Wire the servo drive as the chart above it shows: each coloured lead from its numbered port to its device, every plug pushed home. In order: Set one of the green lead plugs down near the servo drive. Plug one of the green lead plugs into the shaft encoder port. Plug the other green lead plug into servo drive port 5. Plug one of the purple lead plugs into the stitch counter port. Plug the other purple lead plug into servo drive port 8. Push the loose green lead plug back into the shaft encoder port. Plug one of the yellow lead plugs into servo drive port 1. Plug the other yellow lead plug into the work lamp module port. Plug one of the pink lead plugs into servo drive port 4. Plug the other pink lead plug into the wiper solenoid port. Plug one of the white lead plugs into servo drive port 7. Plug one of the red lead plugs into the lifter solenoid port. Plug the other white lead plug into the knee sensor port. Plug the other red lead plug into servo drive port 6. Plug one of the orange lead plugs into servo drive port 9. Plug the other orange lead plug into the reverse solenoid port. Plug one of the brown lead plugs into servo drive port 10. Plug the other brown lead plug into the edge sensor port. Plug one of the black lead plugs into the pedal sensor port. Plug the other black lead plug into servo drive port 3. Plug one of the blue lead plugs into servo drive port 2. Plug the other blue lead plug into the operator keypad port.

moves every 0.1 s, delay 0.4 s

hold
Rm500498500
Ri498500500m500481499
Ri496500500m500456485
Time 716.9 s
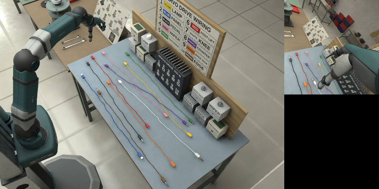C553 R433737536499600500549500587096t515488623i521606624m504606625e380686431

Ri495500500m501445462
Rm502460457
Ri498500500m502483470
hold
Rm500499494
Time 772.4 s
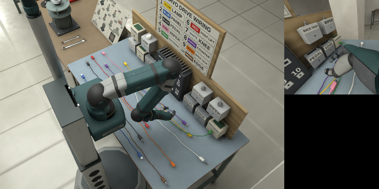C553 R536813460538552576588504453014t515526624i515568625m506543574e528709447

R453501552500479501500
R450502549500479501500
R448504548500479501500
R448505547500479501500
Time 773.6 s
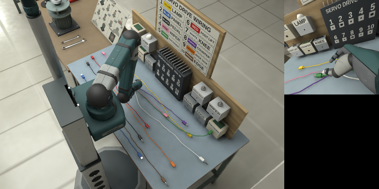C553 R481825520469553579595508531014t515526624i515568625m506543574e482714495

hold
hold
hold
hold
R491504501500498500500
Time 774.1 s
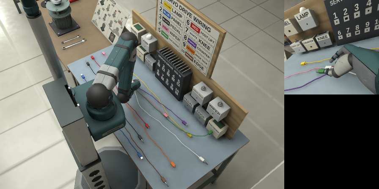C553 R480827521468553579594507533014t515526624i515568625m506543574e481717496

R483508502500496500500
R483513503500496500500
R489515504500497500500
R498512505
R505507505500501500500
R510504505499502500500
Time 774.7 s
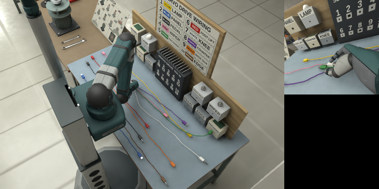C553 R475831522464553577592508538014t515526624i515568625m506543574e477720498

R512502506499503501500
R509495502i498509502
R506488496500502500500i497511502
R506484491500502500500i498508501
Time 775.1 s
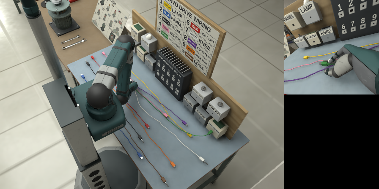C553 R476833524465553578593507537010t515526624i517560624m506543574e477723498

R506485490500502500500i500501500
R504491494i501498500
R501497498i501497500
R500500499500500500500
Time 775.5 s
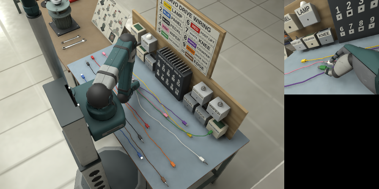C553 R480828522468553579594508533016t515526624i514571626m506543574e480718497

hold
hold
hold
hold
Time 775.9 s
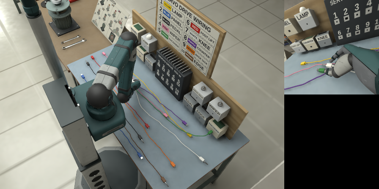C553 R480827521468553579594508533014t515526624i516568626m506543574e481716496

hold
R500499501
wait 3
R494505504502501506500
R489510508504502511500
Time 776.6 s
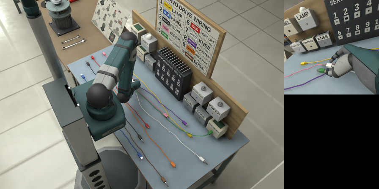C553 R480827521468553579594508533014t515526624i516568626m506543574e481716496

R489513508504503512500
R493514505503504511500
R499512504503504509500
R505509504502504506500
R509505504501503503500i499500500
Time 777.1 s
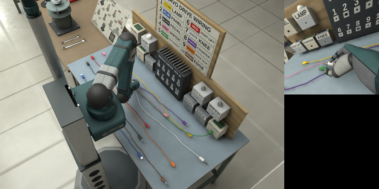C553 R477830524465545582593518531014t515526624i516568626m506543574e477721498

R512503505500503501500i498504500
R513503506499503500500i498508501
R513502506i497511502m500501501
R510498503499501498500i497514503
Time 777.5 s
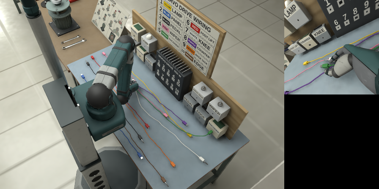C553 R477833525465539585593526527011t515526624i517561624m506543574e478724498

R507494501498499495500i497515503
R502490497498496492500i497513502
R498488493499495489500
R496490491500494486500i500499500
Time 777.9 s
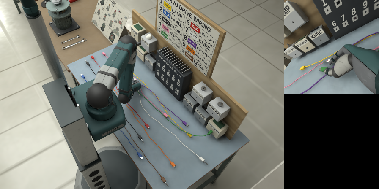C553 R483833527468540586594525523012t515526624i516562624m506544574e481723497

R496493491501494485500i501494499
R496495490502494485500i501494499
R495495490502494485500i501496499
R495495491502495486500
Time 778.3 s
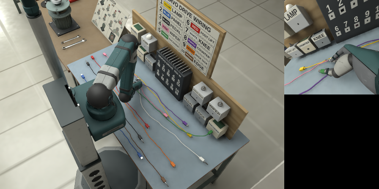C553 R483829525469546583595513528018t515526624i514575627m506544575e481720496

R496496493502496489500
R498499496501498494500i500499500
R499500499500499498500
hold
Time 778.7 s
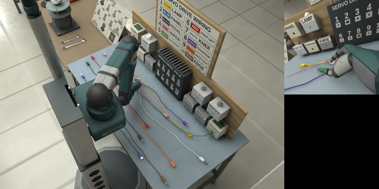C553 R481827521473551582593491537015t515526624i515568625m506544575e482724496

hold
hold
R499502506500499500500
R498504512500498500500
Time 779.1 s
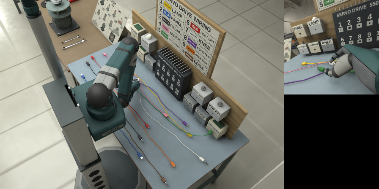C553 R481827520475552581590483539015t515526624i515568625m506544575e482725496

R497507516500498500500
R496509518500498500500
R496511518500498500500
R497511516500498500500
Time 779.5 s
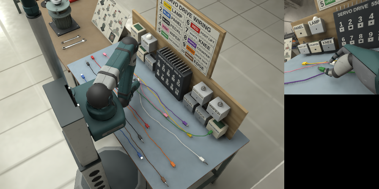C553 R480828522474552581590483540014t515526624i515568625m506544575e480725497

R498510510
R499509505500499500500
R500507502
R500505501
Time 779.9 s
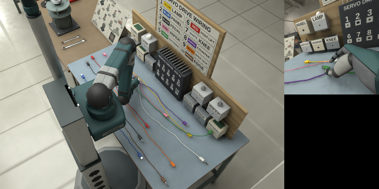C553 R478833530471552580588483543014t515526624i515568625m506544575e478728498

hold
hold
Rt498499500
hold
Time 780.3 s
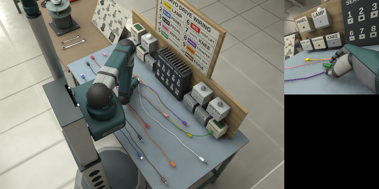C553 R478835531470552580588483544014t517527624i515568625m506544575e477730498

Rt498503500i500495500
hold
Rt498503500i500495500
Rt498504500i500495500
Ri500495500
Rt499504500i501494500
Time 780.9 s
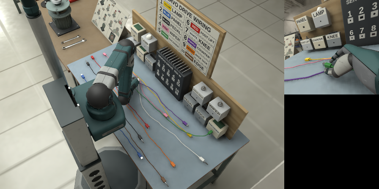C553 R478835531470552580588483544010t517529624i515564625m506544575e477730498

Rt499505500i501494500
Ri500499500
Rt499504499i501495499
Rt499510497i502488496m500500498
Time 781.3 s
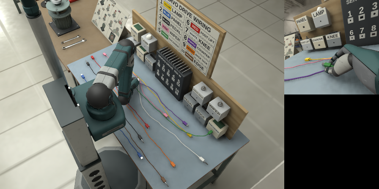C553 R478835531470552580588483544005t517532625i516559626m506544575e477730498

Rt500515495i503483494m500500497
Rt499510497i501489496m500500497
Rt499508498i501491497m500500497
Rm500500497
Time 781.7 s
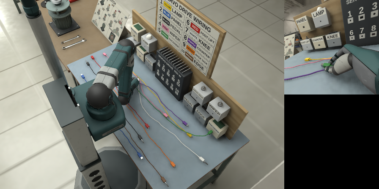C553 R478835531470552580588483544002t517533625i516557626m506544574e477730498

Rm500500497
Rm500500497
hold
R500499499m500500497
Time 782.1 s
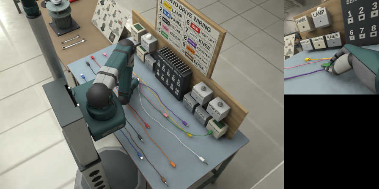C553 R478835531470552580588483544002t516533625i516557626m506544571e477730498

R502490498500501500500
R504479496m500500497
R506470493500503504500
R507466490501506510500
R508468487504510520500t501510497i502490497
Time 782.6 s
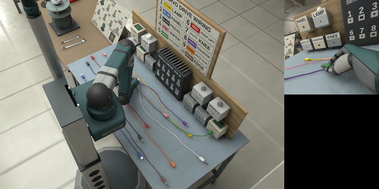C553 R478835531471552580588483544002t516533625i516556626m506544566e477729498

R509473486505514529500t501511497i502488496m500501499
R509476485506516534500t501513496i502487495
R508477484506517534500t501514495i502485494
R507478485506516531500t501516495i502484494m500500499
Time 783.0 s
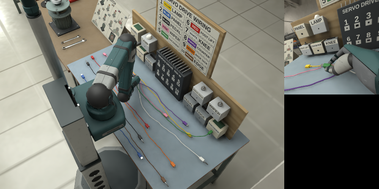C553 R481821528471548583592492537002t515533625i516556626m506544564e480715496

R506481487505514527500t501517494i503483493
R505485490504511520500
R503490493503508514500
R502495497t501515495i502485494
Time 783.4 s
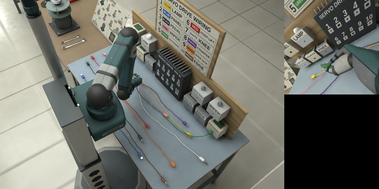C553 R485810521473526593592536516002t515533625i516556626m506545563e482704493

Rt501510498i502490497
R500500500500500500500t501508498i502491497
hold
Rm500500501 B499500499
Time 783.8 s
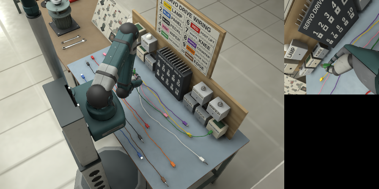C553 R487804518482514597580559506002t515534624i516556626m506545563e482698491

Ri501491497 B494500495
B485500485
B473501471
R499499498 B462502456
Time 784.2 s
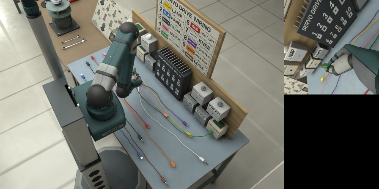C553 R487804518482514597580559506003t515533625i517556626m506545563e482698491

R500499498 B453503447
B446504440
R500500500 B440505436
B435505434
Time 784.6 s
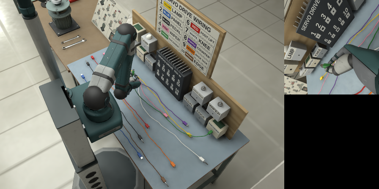C553 R483804510488514598580559501003t515533625i516556626m506545564e477698483

R500500499 B433506434
B433506434
B436506438
B440505445
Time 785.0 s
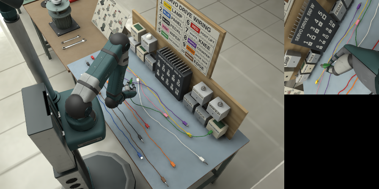C553 R479804492503514599580559489003t515533625i516556626m506545564e467698464

B446504452
B454504460
B464503468
B475503480
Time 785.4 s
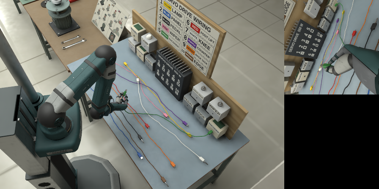C553 R467804467524514596576559472003t515533625i516556626m506545564e452698445

R501500501 B486502491
B497502498
B509502496
R501501500 B520502487
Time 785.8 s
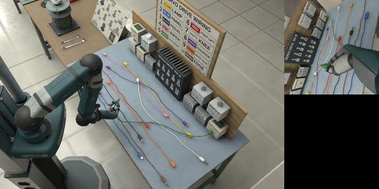C553 R459804456534514593572559464003t515533625i516556626m506545564e441698436

B531501476
B540500467
B548499463
B555499460
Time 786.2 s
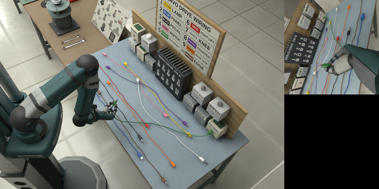C553 R459804457534514593572559465003t515533625i516556626m506545564e443698436

R501500500 B561498458
B565497456
R501500499 B568497456
B569497457
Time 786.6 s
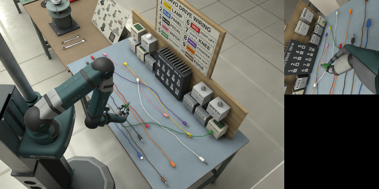C553 R486804448541514590569559459003t515533625i516556626m506545564e467698429

B567496458
B563496460
B558497466
B552497471
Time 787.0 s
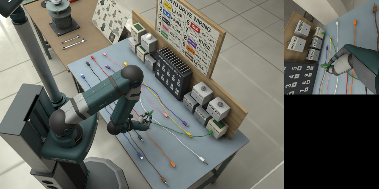C553 R517804434550514585565559452003t515533625i516556626m506545564e500698415

B544497475
B535498482
R498499500 B524498490
R498499501 B513498495
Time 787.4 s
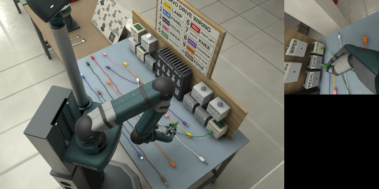C553 R548804416559514579559559445003t515533625i516556626m506545564e527698400

hold
hold
hold
hold
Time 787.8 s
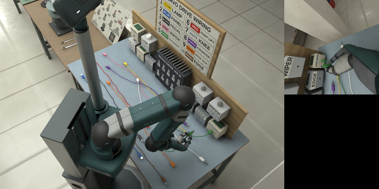C553 R563804406563514576556559442003t515533625i516556626m506545564e539698392

hold
R500500510503499502500 B500500500
R501500522506497503500t502509497
R506499536508496505500
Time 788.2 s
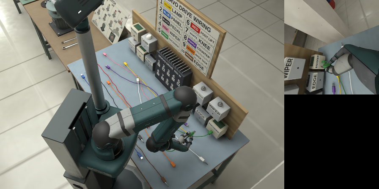C553 R563804406563514576556559442003t515533625i516556626m506545564e539698392

R510499546509495507500
R505499555510494509500t501510498
R496499561511494510500t501511497i501489496
R486499562512494512500t501513496i502487495m500500499
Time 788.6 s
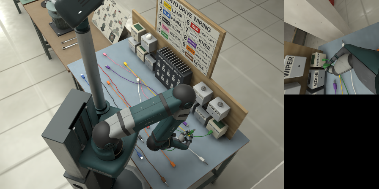C553 R563804412561512578555564447003t516533625i516556626m506545564e536696398

R477499560511494513500t501515496i502486495
R469498556510494513500t502516495i503484494
R462498553510495514500t502517494i503483493
R458498551510496516500
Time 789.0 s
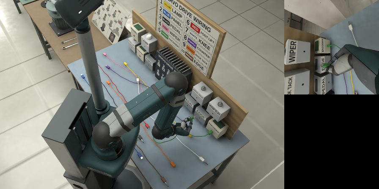C553 R564803437553506585549579463002t516533625i516556626m506545564e527691412

R458498549509497516500t501517494
R468499547507498515500
R481499545505500514500
R494499535503501510500
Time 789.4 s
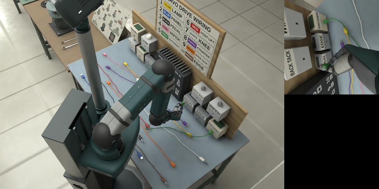C553 R548802463546502589531593482002t516534625i516556626m506545563e513687424

R502499523502501505500
R503499511t501514495i503485494
Rt501510497i502490496
Rt500508498i501491497
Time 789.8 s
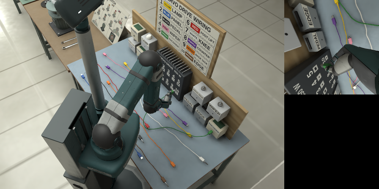C553 R540802481546503589513599490002t516534624i516556626m506545563e504685430

hold
R500500500m500500501
hold
hold
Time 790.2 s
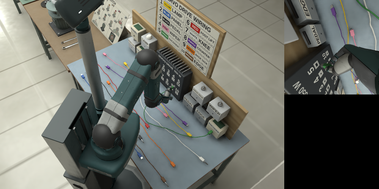C553 R541802484546503589511599491002t516533624i517556626m506545563e503685431

hold
R504500501501501501500
R507500503501502501500
R509500505501502501500
R509500506501502501500
